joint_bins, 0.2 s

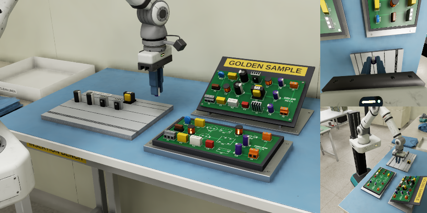R joints -7 38 101 0 42 74, 603 72 109, -1 0 -100, -92 -40 1, 15. Torso joints 569. Base. Camera -53 -915 553, 51 77 -39, 82 -57 -5

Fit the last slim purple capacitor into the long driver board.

145 132 118 128 134 111 0 128 128 128 128
